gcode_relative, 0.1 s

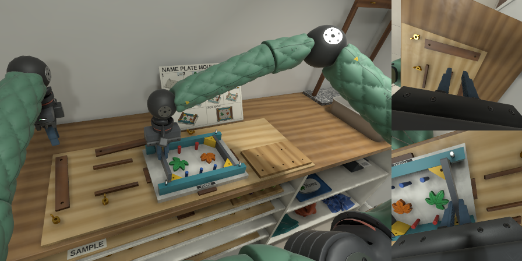R 575 437 101, 0 0 -100, -3 100 0, 11. L 654 755 180, 0 0 -100, 99 12 0, 25. Camera 26 570 647, 73 -33 -60, -35 -93 9

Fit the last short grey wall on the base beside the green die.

T1 G91 G1 X0.1 Y1.0 Z-2.4 A0.0 B0.0 C0.0 S0.3
